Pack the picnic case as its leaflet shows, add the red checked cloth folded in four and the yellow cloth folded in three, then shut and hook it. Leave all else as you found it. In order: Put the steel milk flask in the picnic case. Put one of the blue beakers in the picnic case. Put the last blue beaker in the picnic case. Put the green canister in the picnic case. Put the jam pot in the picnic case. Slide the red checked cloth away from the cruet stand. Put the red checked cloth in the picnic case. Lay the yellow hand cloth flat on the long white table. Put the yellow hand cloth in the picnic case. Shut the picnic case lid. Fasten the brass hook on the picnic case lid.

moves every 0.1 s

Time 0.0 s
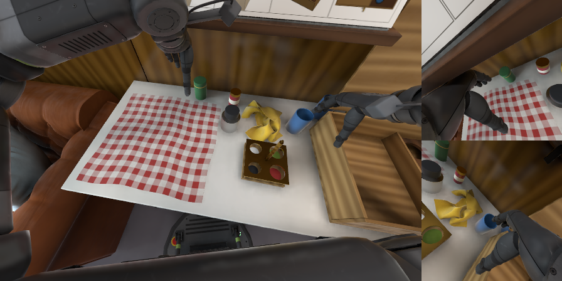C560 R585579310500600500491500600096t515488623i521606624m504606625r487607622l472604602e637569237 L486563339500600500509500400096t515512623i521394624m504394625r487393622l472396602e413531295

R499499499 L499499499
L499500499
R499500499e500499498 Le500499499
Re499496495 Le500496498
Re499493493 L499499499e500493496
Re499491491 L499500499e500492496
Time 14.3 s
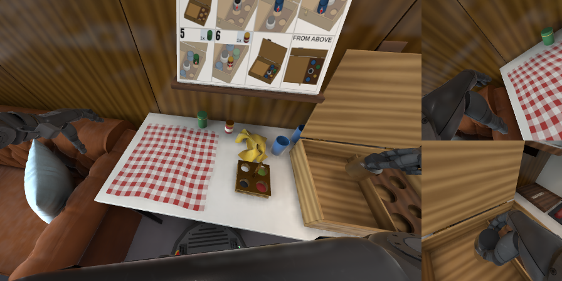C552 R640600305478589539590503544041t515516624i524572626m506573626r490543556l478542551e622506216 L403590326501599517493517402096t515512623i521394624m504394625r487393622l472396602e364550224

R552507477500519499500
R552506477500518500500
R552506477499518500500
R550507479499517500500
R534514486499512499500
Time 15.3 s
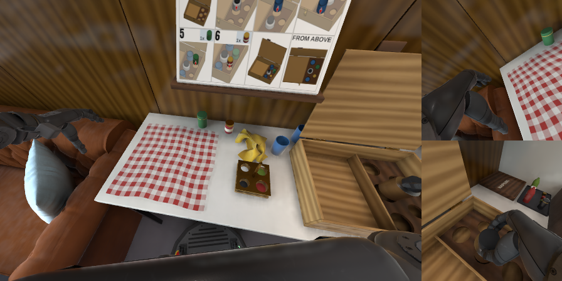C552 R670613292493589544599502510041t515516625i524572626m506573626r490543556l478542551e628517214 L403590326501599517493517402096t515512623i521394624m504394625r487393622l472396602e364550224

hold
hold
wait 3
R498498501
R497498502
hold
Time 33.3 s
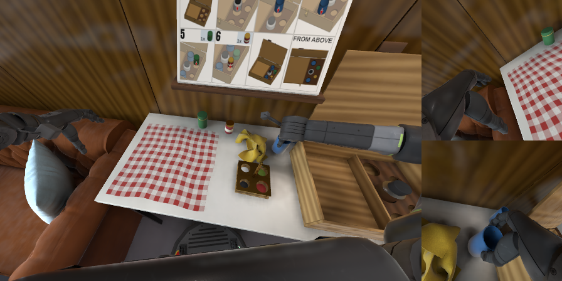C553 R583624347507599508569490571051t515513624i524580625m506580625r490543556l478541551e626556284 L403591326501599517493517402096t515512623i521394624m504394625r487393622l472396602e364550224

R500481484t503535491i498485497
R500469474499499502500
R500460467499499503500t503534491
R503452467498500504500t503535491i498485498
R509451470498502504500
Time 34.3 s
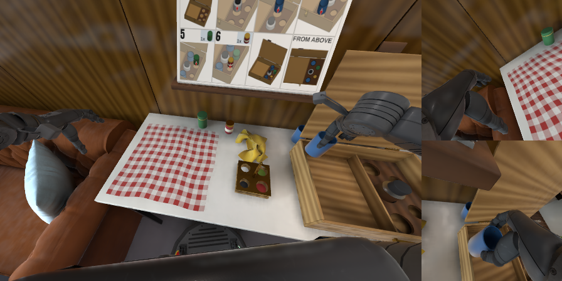C552 R603596325500600503575498566052t515514624i524580625m506580625r490543556l478541551e638550252 L403591326502599517493517402096t515512623i521394624m504394625r487393622l472396602e364550224

R557505488501506499500e503509450
R558508491500506498500e501509457 Le500503500
R557508495500506498500e500505466
R558509497501507498500e499502473
R558509498501507498500e499502478
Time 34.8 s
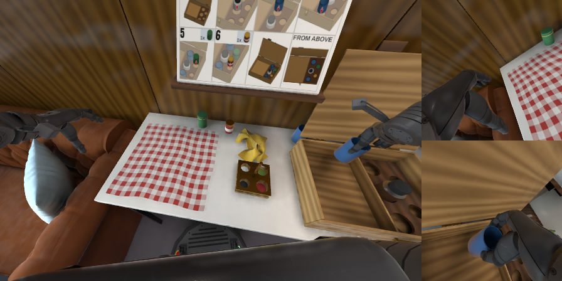C553 R631600321503600504581495558052t515514624i524580625m506580625r490543556l478541551e639553232 L403590326501598517493517402096t515512623i521394624m504394625r487393622l472396602e364550224

R559510498500507498500e499503483
R558510498500506498500e498502488
R558510497500507498500e499501492
R557511496500507498500e500500496
R556511497500507498500
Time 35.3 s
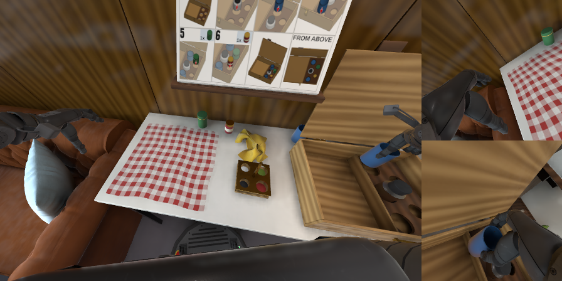C552 R660605319506600503587494548052t515514624i524580625m506580625r490543556l478541551e638554227 L403590326501598517493517402096t515512623i521394624m504394625r487393622l472396602e364550224

R553513498500507498500
R536518499
R517523500
R503522501
R499517502
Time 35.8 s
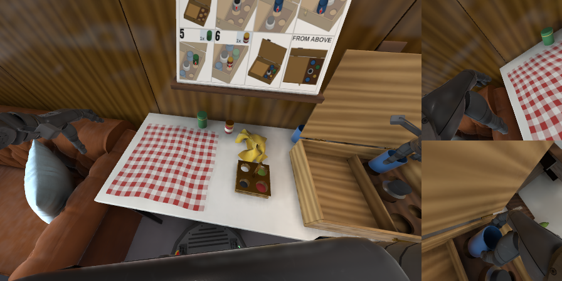C552 R673615318507600503589493544052t515514624i524580625m506580625r490543556l478541551e638553229 L403590326501599517493517402096t515512623i521394624m504394625r487393622l472396602e364550224

R498508502
hold
R499499501
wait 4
R498498502
hold
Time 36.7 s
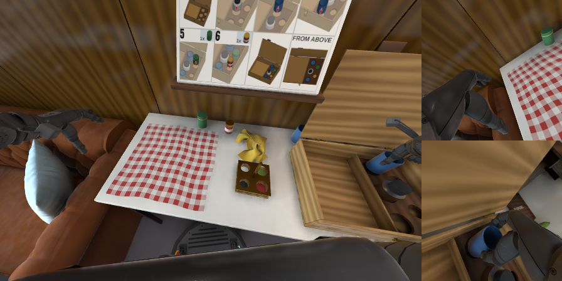C552 R672617319507600503589492544052t515514624i524580625m506580625r490543556l478541551e638553230 L403590326501599517493517402096t515512623i521394624m504394625r487393622l472396602e364550224

hold
R499499501
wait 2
R499500501
R499502501
R499505501
R499505500
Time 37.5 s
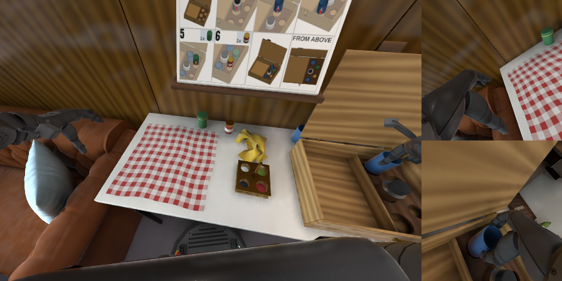C552 R672618319507600503589492544052t515514624i524580625m506580625r490543556l478541551e638553230 L403590326501599517493517402096t515512623i521394624m504394625r487393622l472396602e364550224

R499505500
R499505500
R499506501
R499506501
R499505501
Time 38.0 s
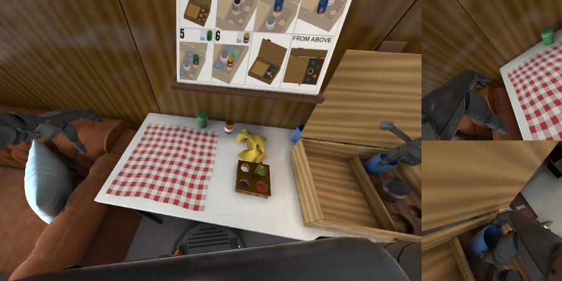C552 R672621319507600503589492544052t515514624i524580625m506580625r490543556l478541551e639552231 L403590326501599517493517402096t515512623i521394624m504394625r487393622l472396602e364550224

R499505501
R500505501e501503501
R500505501
R499505501
R499505501
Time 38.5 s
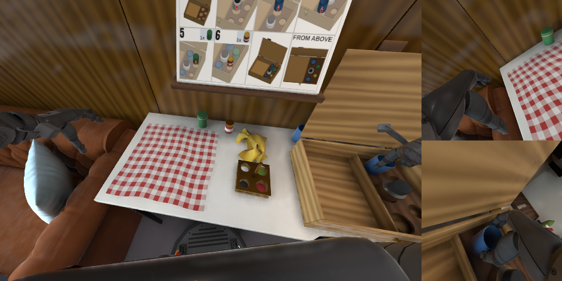C553 R672624319507600503589492544052t515514624i524580625m506580625r490543556l478541551e639553232 L403590325501599517493517402096t515512623i521394624m504394625r487393622l472396602e364550224

R499505501
R499505501t502535491i499484498
R499506501
R499505500
hold
